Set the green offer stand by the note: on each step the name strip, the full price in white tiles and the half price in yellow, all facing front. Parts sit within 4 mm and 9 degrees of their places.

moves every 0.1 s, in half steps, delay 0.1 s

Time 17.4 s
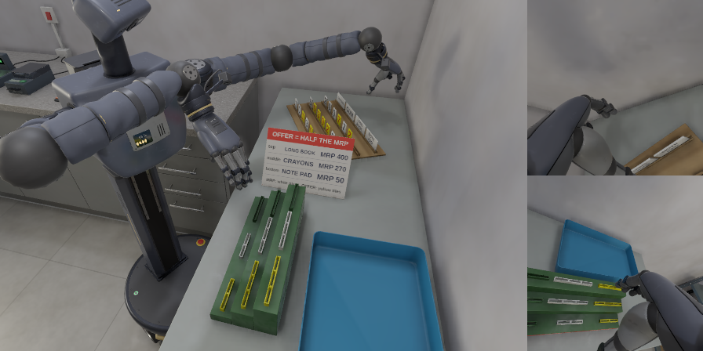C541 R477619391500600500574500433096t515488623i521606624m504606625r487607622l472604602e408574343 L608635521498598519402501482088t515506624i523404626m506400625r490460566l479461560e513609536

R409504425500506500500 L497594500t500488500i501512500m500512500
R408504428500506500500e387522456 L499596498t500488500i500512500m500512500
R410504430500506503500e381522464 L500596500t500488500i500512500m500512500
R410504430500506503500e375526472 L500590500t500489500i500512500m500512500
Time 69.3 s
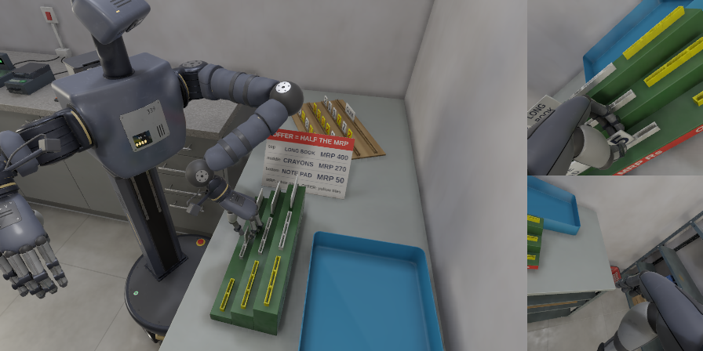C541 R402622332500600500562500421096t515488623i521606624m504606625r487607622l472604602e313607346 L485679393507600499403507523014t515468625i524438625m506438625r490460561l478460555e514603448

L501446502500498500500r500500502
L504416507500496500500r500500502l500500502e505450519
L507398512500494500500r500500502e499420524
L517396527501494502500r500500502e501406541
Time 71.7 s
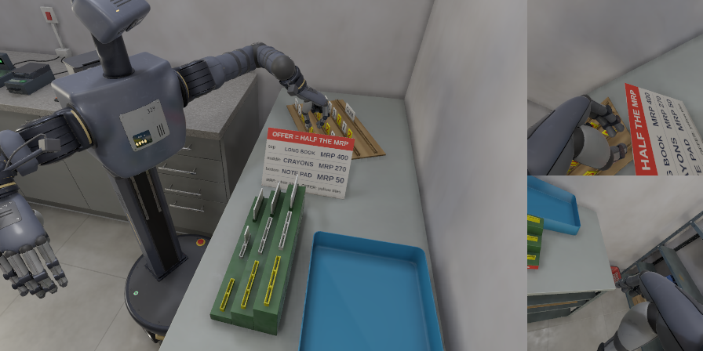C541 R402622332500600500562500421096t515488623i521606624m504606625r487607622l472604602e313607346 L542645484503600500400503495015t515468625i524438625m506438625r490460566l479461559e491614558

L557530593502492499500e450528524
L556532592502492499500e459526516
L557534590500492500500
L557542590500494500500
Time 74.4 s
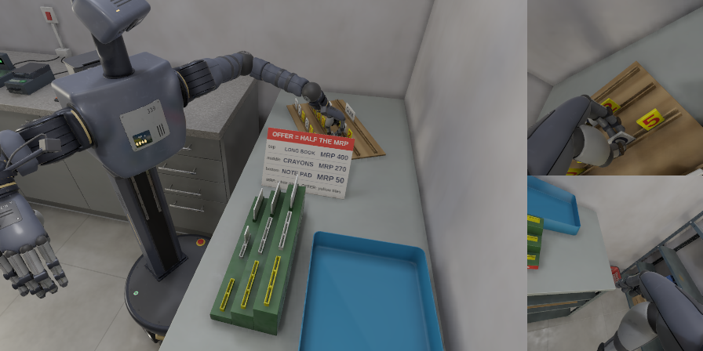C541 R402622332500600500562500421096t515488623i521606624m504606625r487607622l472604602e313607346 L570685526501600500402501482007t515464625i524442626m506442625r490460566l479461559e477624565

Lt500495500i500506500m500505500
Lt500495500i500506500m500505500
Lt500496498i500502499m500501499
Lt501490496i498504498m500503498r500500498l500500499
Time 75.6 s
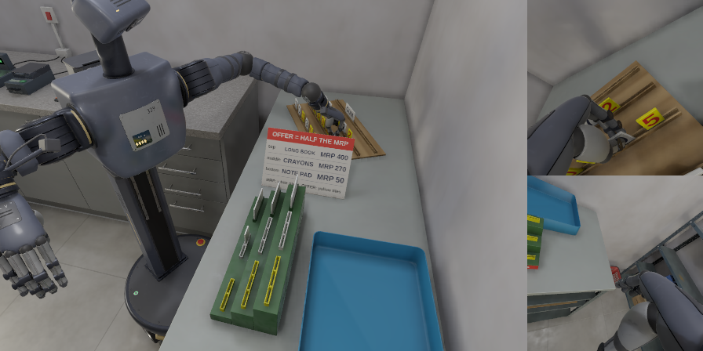C541 R402622332500600500562500421096t515488623i521606624m504606625r487607622l472604602e313607346 L569685526501600500402501482000t515460625i524446626m507446625r491460559l479461554e477624565

L500474500
L500446500
L499418498500502500500r500499499l500499499
L496400495500504500500e494502502
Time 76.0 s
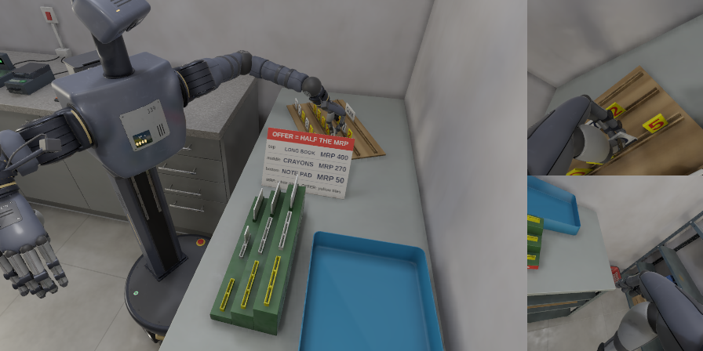C541 R402622332500600500562500421096t515488623i521606624m504606625r487607622l472604602e313607346 L569677526501600500402501482000t515461625i524447626m507446625r490459557l479460552e476623565

L495392491500506500500e502504499
L492390484500508500500r500499499l500499499e510496497
L487390475500508500500e519488495
L477402460500506500500e522488492
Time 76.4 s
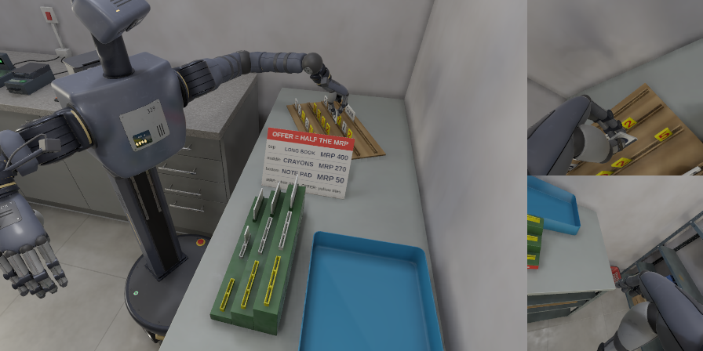C541 R402622332500600500562500421096t515488623i521606624m504606625r487607622l472604602e313607346 L568654523502600500401502486000t515461625i524447626m507446625r490458556l478458551e477623565

L466420440500506500500e525490489
L454444424500506500500
L447468412500506500500
L444484406500506500500
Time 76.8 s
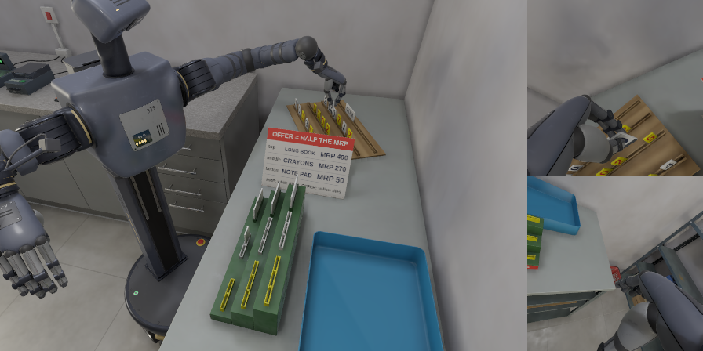C541 R402622332500600500562500421096t515488623i521606624m504606625r487607622l472604602e313607346 L560639510503600500400503491000t515461625i524447626m507446626r490458556l478458551e481621563

L443490401500508500500
L442492403501508502500e546474474
L442492403501506502500e552472472
L443492404500506500500e556466464
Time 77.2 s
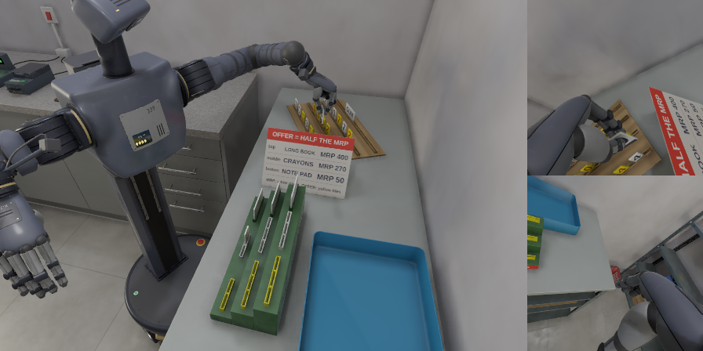C541 R402622332500600500562500421096t515488623i521606624m504606625r487607622l472604602e313607346 L547637489503600500400503496000t515461625i524447626m507446626r490458556l478458551e489616560

L442494403500506500500
L442496403500506500500
L442498403498508501500
L442500403498508501500
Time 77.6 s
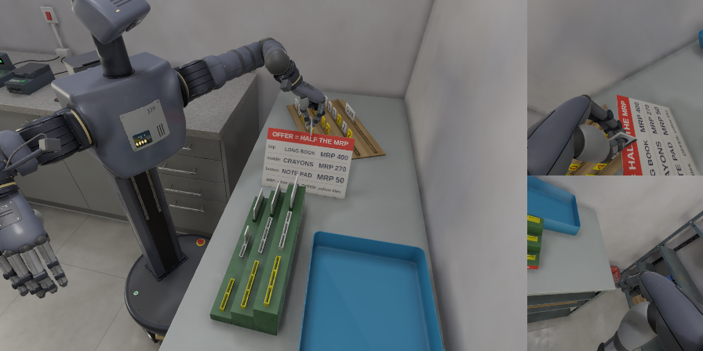C541 R402622332500600500562500421096t515488623i521606624m504606625r487607622l472604602e313607346 L535636469504600500400504500000t515461625i524447626m507446626r490458556l478458551e502606550

L443502404500506500500
L442502403500506500500e559440396
L442502403500508500500e550440388
L442504403500508500500e540446380
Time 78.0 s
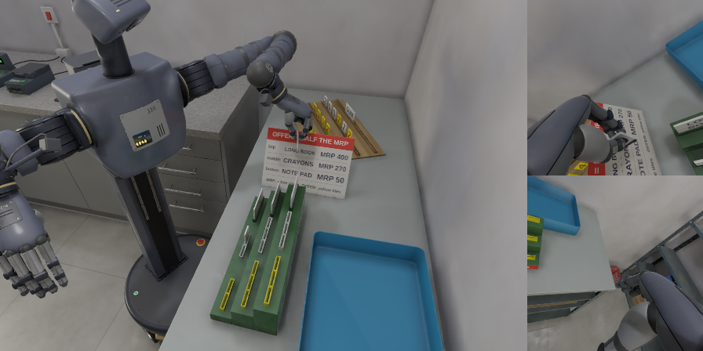C541 R402622332500600500562500421096t515488623i521606624m504606625r487607622l472604602e313607346 L522636448504600500400504505000t515461625i524447626m507446626r490458556l478458551e515595530

L442508403498506501500e531458372
L443508404498506501500t503484494i498508497r500499500e522466374
L443510404500506500500e507456371
L442512405500506500500e493456370
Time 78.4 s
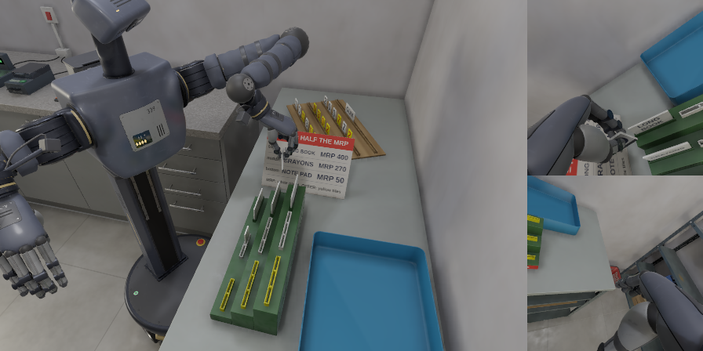C541 R402622332500600500562500421096t515488623i521606624m504606625r487607622l472604602e313607346 L510638427504600500401504510000t515460625i524446626m507446626r490458556l478458551e522585504

L442512403499508498500e486468374
L440516404500508500500e482486379
L442518405500506500500e475496383
L444522406497506500500e470504389
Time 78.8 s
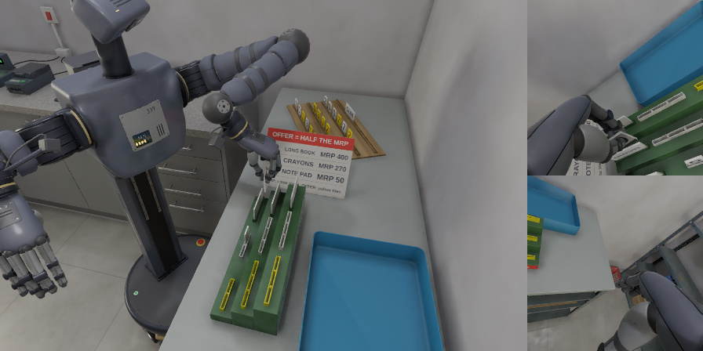C541 R402622332500600500562500421096t515488623i521606624m504606625r487607622l472604602e313607346 L497641407505600501401505515000t515460625i524446626m507446626r490457556l478458551e519578476

L446526407497508500500e465512396
L450544419500508500500e467524408
L459570435500506500500e473540421
L473592455499506498500e479550437
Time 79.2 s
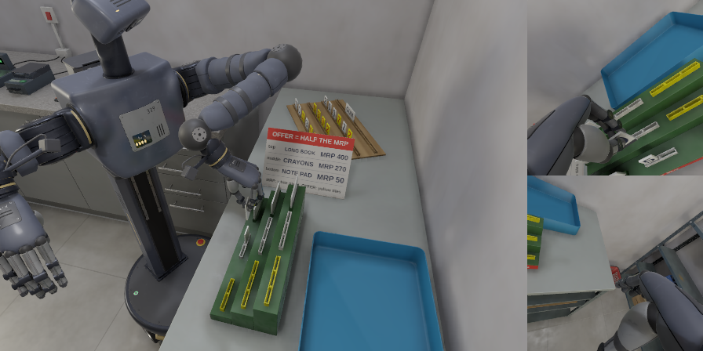C541 R402622332500600500562500421096t515488623i521606624m504606625r487607622l472604602e313607346 L486649388505600500402505519000t515460625i524446626m507446626r490457556l478458551e512581453

L484604472497508500500e488562455
L493598485e502574475
L499580496e503562485
L500552500500502500500
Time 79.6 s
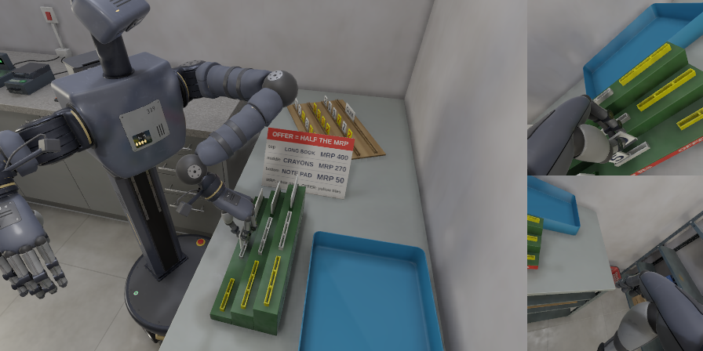C541 R402622332500600500562500421096t515488623i521606624m504606625r487607622l472604602e313607346 L483669383505600499403505523000t515460625i524446626m507446626r490457556l478458551e509593443

L500522503
L498504501
hold
hold
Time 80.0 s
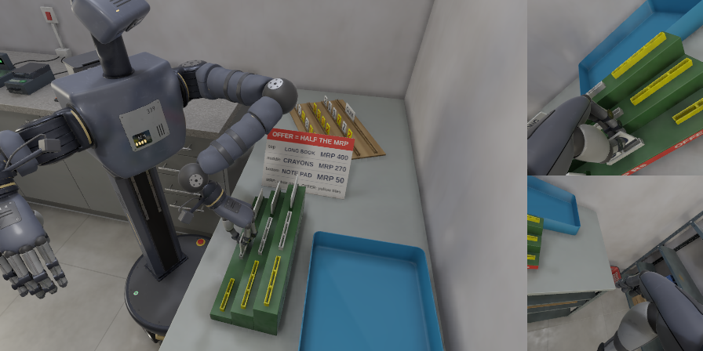C541 R402622332500600500562500421096t515488623i521606624m504606625r487607622l472604602e313607346 L483674383505600499403505524000t515460625i524446626m507446626r490457556l478458551e509598442

hold
L500502500504500502500
L500502500505500503500
L500502500505500503500
L500504503505500503500
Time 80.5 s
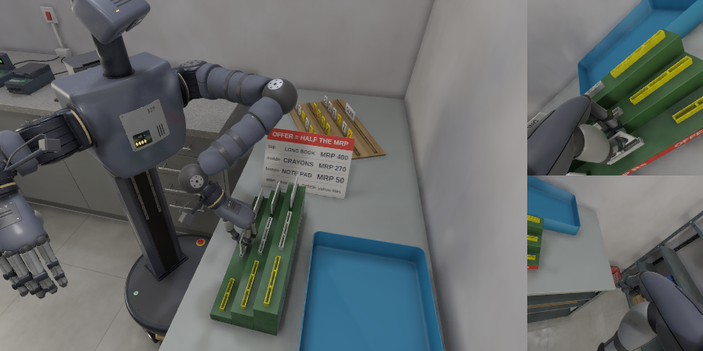C541 R402622332500600500562500421096t515488623i521606624m504606625r487607622l472604602e313607346 L483674383504600502403504524000t515460625i524446626m507446626r490457556l478458551e509598441

L498504501
L500506500
L500508500
L500510500
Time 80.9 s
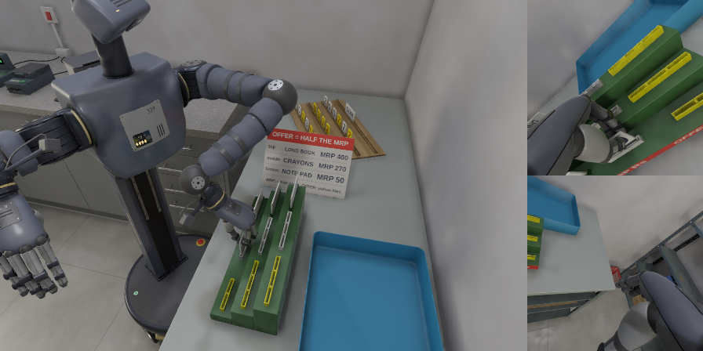C541 R402622332500600500562500421096t515488623i521606624m504606625r487607622l472604602e313607346 L483675383503600504403502524000t515460625i524446626m507446626r490457556l478458551e509599441

L500512500
L500512500
L500510500
L500506500
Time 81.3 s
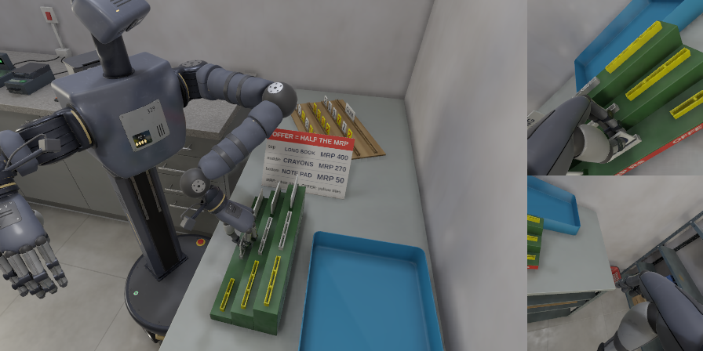C541 R402622332500600500562500421096t515488623i521606624m504606625r487607622l472604602e313607346 L483678383503600504403502524000t515460625i524446626m507446626r490457556l478458551e509601441

hold
hold
L500504503t502488496i499507498m499506497
L500506503t501496499i500502499m500502499
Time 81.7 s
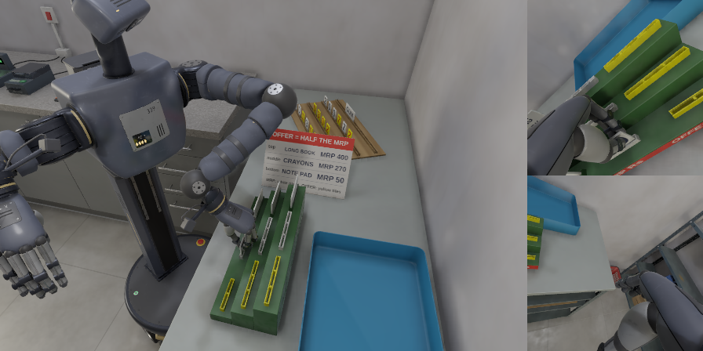C541 R402622332500600500562500421096t515488623i521606624m504606625r487607622l472604602e313607346 L483679383503600504403502524000t515460625i524446626m507446626r490457556l478458551e509601441

L500504500t500501500i500499500m500499500
Lt500502500i500498500m500498500
Lt500503500i500497500m500497500
Lt500504500i500496500m500496500
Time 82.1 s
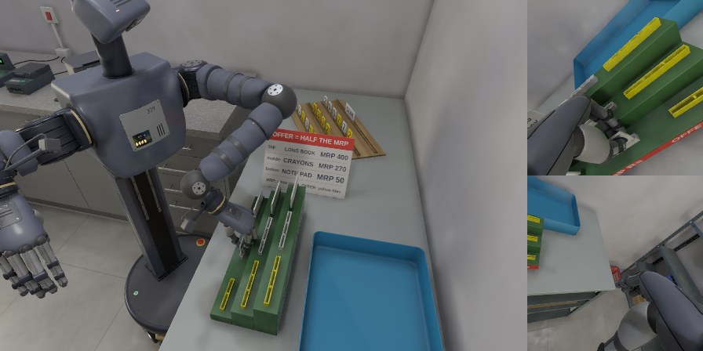C541 R402622332500600500562500421096t515488623i521606624m504606625r487607622l472604602e313607346 L483679383503600504403502524003t515463625i524444626m507444626r490457556l478458551e509602441

Lt500506500i499493500m500494500r500500503l501502502
Lm500494500r500501504l500501503
Li500497499m499494500r500502507l501502505
Lr500501504l500501503
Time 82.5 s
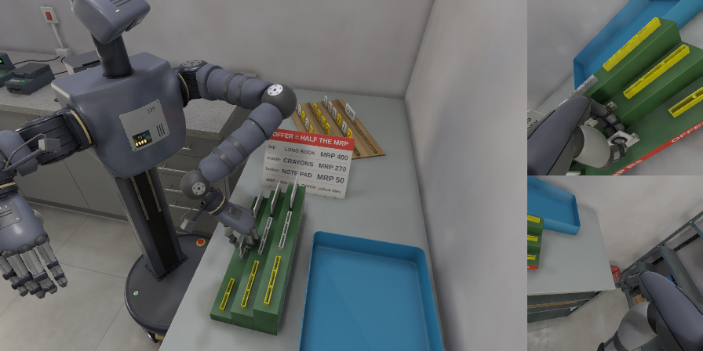C541 R402622332500600500562500421096t515488623i521606624m504606625r487607622l472604602e313607346 L482679383503600504403502524015t515468625i524438626m507439625r490458559l478459553e509602441

L501496502r499499503l501502503
L501474502m500497501r500500502l501501503
L501446502m500499501r500500502e502464509
L504418505m500501500e504446517
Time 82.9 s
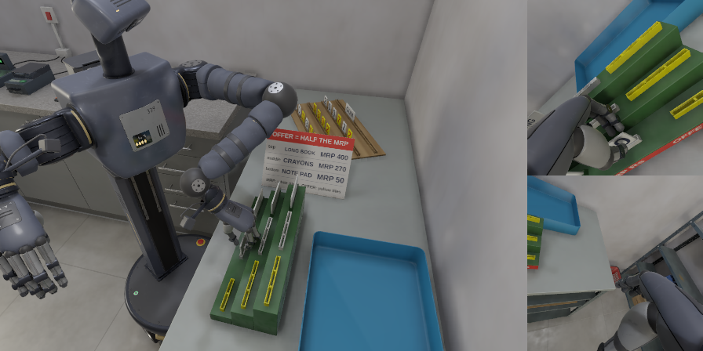C541 R402622332500600500562500421096t515488623i521606624m504606625r487607622l472604602e313607346 L483676383503600504403502524017t515469625i524437625m506436625r490459564l479461558e509601441

L507400512500496500500m500502500r500501501l500500501e508440528
L517398530500494500500e515442542
L529408547500494500500r500501501e523448559
L542434569500496500500e533462580
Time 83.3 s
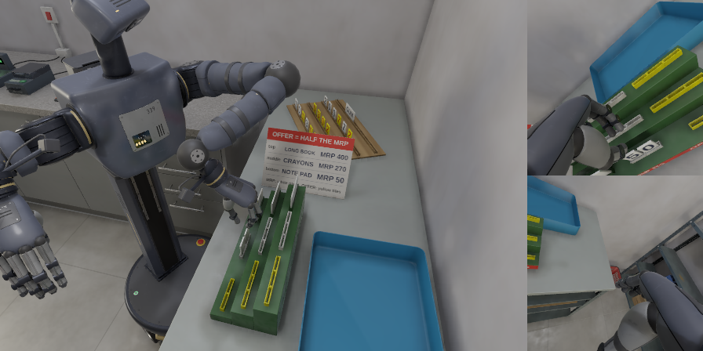C541 R402622332500600500562500421096t515488623i521606624m504606625r487607622l472604602e313607346 L485655387503600503402502522016t515469625i524437625m506438625r490460565l479461559e511589447

L551460585500496500500e537476594
L556478594500494500500e538488604
L557486596500494500500e533496611
L557490596500494500500e525502617
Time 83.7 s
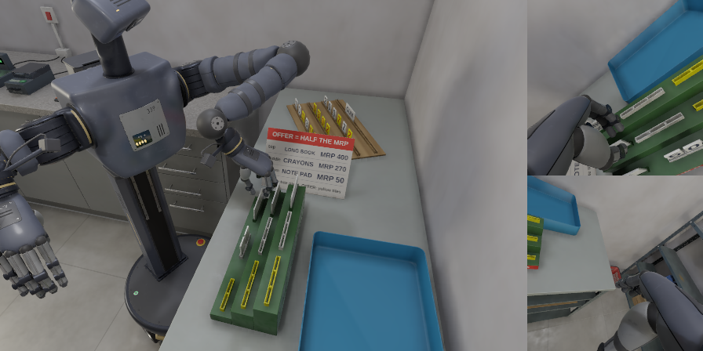C541 R402622332500600500562500421096t515488623i521606624m504606625r487607622l472604602e313607346 L496647405503600503402502518016t515469625i524437625m506438625r490460566l479461559e519583466

L556490594500494500500e518506621
L554490596500494500500e510510627
L554492598
L552492600502494499500
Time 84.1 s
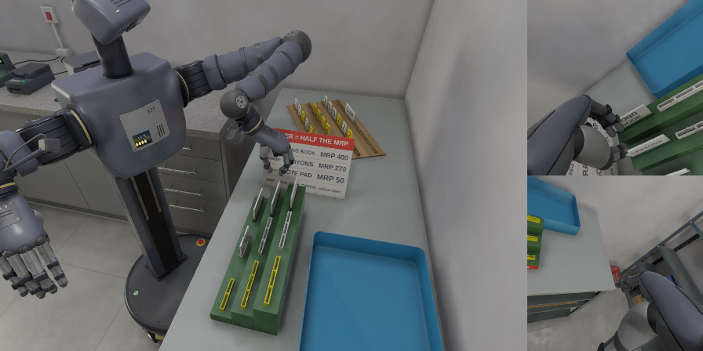C541 R402622332500600500562500421096t515488623i521606624m504606625r487607622l472604602e313607346 L508645425502600502401502514016t515469625i524437625m506438625r490460566l479461559e523584493

L551494598502494499500
L551494598500494500500
L551496598500494500500
L549496599500494500500
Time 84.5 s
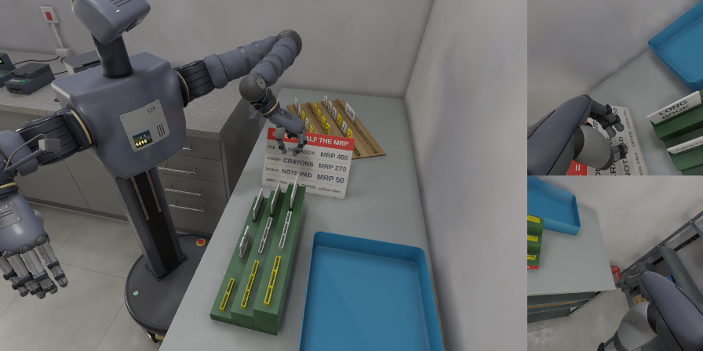C541 R402622332500600500562500421096t515488623i521606624m504606625r487607622l472604602e313607346 L519644447502600502401502510016t515469625i524437625m506438625r490460566l479461559e519592522

L548498601500494500500
L548500601
L548500601502494499500
L546500602502494499500e417564572
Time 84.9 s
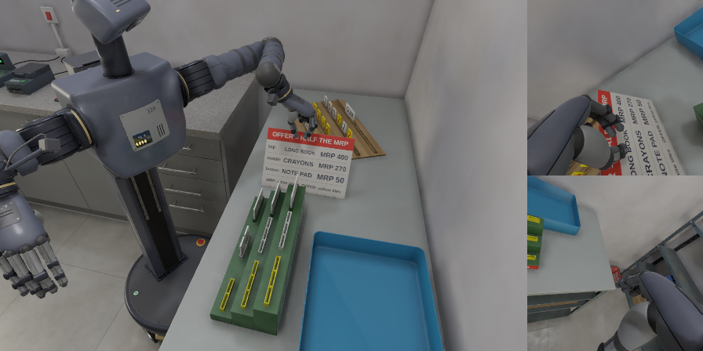C541 R402622332500600500562500421096t515488623i521606624m504606625r487607622l472604602e313607346 L530643468502600502400502507016t515469625i524437625m506438625r490460566l479461559e505605547

L544504602500494500500e417566559
L544504602500494500500e419562550
L544506602500494500500e424552537
L542508603
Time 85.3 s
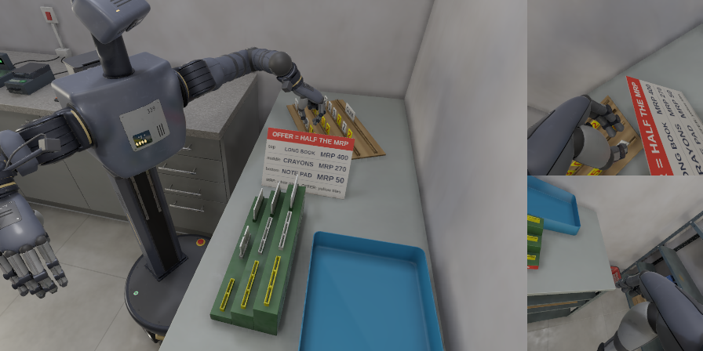C541 R402622332500600500562500421096t515488623i521606624m504606625r487607622l472604602e313607346 L539644490502600502400502502016t515469625i524437625m506438625r490460566l479461559e487618561

L539508603500496500500
L538510604500494500500e442532518
L538510604500494497500e449530511
L538510604500494497500e455526509
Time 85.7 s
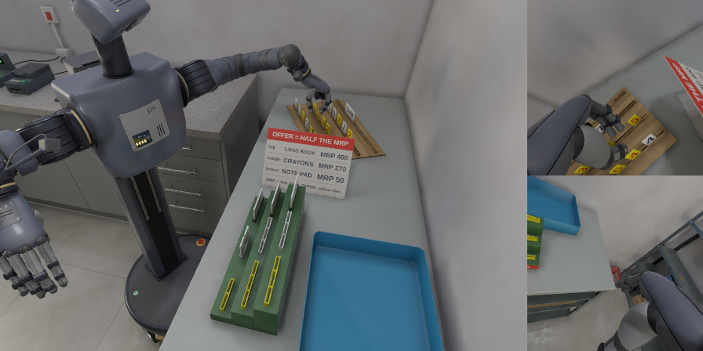C541 R402622332500600500562500421096t515488623i521606624m504606625r487607622l472604602e313607346 L548646512501600501400501499016t515469625i524437625m506438625r490460566l479461559e473627566

L536512605500494500500e464518507
L535516604500494500500e473512505
L532518604500494500500e477510504
L531518605502494499500e483508501
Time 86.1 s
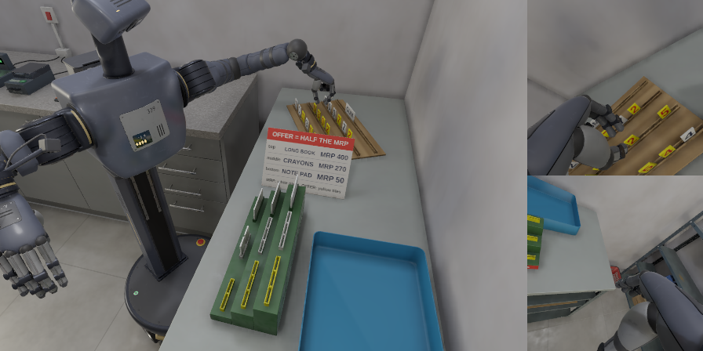C541 R402622332500600500562500421096t515488623i521606624m504606625r487607622l472604602e313607346 L555649534501600501400501495016t515469625i524437625m506438625r490460566l479461559e465631567

L531518605502494499500e490506501
L529520606500494500500e497504500
L528522605499494498500
L526524603500494497500
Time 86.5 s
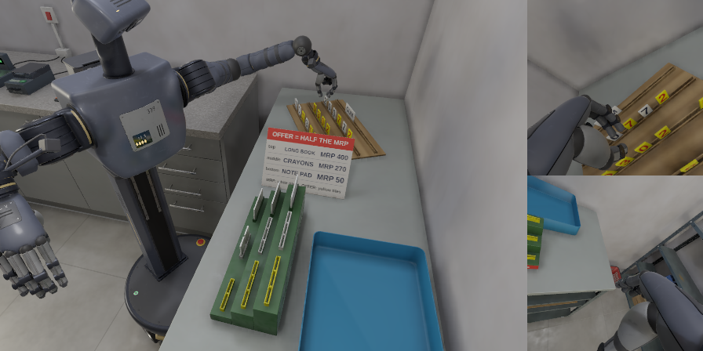C541 R402622332500600500562500421096t515488623i521606624m504606625r487607622l472604602e313607346 L562653557501600500400501490016t515469625i524437625m506438625r490460566l479461559e463632568

L525524604502494499500
L523524606e522496495
L523526606500494500500e530496493
L525528604500494500500e536490490
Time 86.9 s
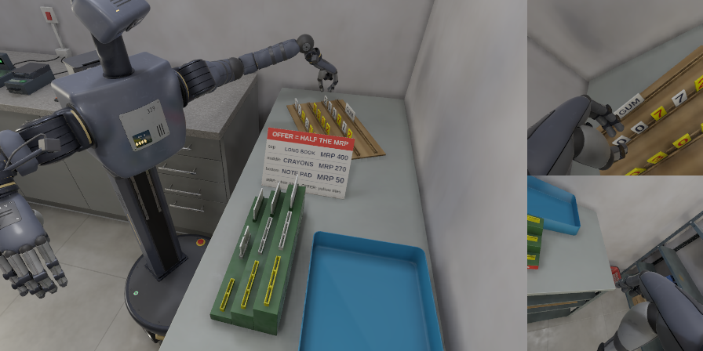C541 R402622332500600500562500421096t515488623i521606624m504606625r487607622l472604602e313607346 L567658579501600500401501487016t515469625i524437625m506438625r490460566l479461559e466631567

L525530602502494499500
L522542594502494499500
L518556581
L514560554502496499500
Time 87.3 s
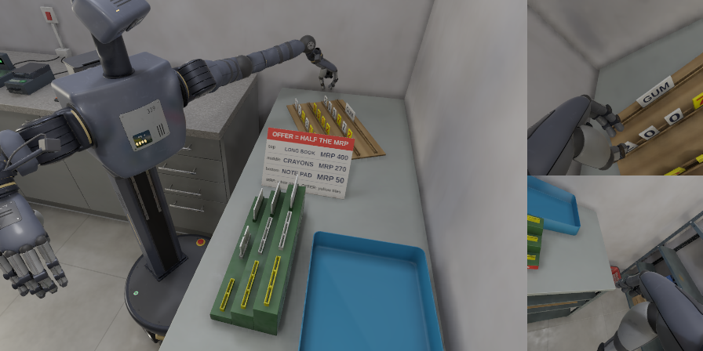C541 R402622332500600500562500421096t515488623i521606624m504606625r487607622l472604602e313607346 L572667600501600500402501483016t515469625i524437625m506438625r490460566l479461559e475628565

L508554525
L504532507
L501510502
hold
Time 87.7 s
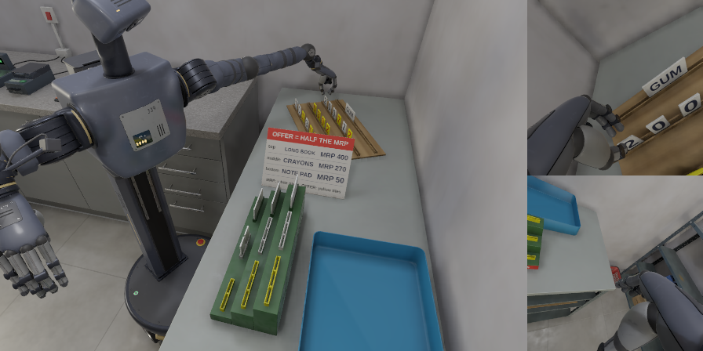C541 R402622332500600500562500421096t515488623i521606624m504606625r487607622l472604602e313607346 L573676606501600500402501481016t515469625i524437625m506438625r490460566l479461559e481628562

hold
hold
hold
L502516499
L503534497
